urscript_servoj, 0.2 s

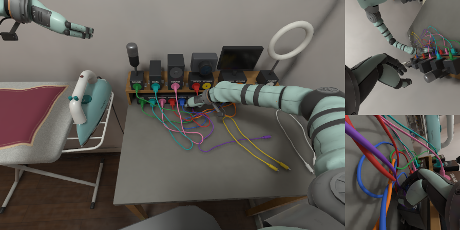R joints 53 62 -73 78 115 -24 -69, 567 -297 15, 40 -13 -91, 32 95 1, 0, tips 15 30 90, 16 45 92, 5 37 54. L joints 84 32 -32 46 147 -100 -101, 636 47 381, 53 -66 -53, 78 63 0, 20, tips 13 -23 105, 18 -55 105, 4 -56 105. Torso joints 266. Base. Head -19 46. Camera 120 -27 607, 57 -22 -79, -32 -95 3
servoj([0.9311, 1.0869, -1.2717, 1.3608, 1.9992, -0.4263, -1.1990]) # right
rq_move(255) # right
set_thumb([0.015, 0.030, 0.090]) # right
set_index([0.016, 0.045, 0.092]) # right
set_middle([0.005, 0.037, 0.054]) # right
servoj([1.4634, 0.5545, -0.5539, 0.8070, 2.5663, -1.7518, -1.7660]) # left
rq_move(192) # left
set_thumb([0.013, -0.023, 0.105]) # left
set_index([0.018, -0.055, 0.105]) # left
set_middle([0.004, -0.056, 0.105]) # left
set_torso([0.266])
set_base([0.000, 0.000, 0.0000])
set_head([-0.3319, 0.8113])

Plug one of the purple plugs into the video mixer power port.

servoj([0.9285, 1.0789, -1.2594, 1.3432, 2.0149, -0.4402, -1.2141]) # right
set_thumb([0.015, 0.036, 0.088]) # right
set_index([0.016, 0.039, 0.089]) # right
set_middle([0.005, 0.038, 0.053]) # right
servoj([1.4658, 0.5520, -0.5542, 0.8004, 2.5665, -1.7536, -1.7680]) # left
rq_move(191) # left
set_index([0.018, -0.056, 0.106]) # left
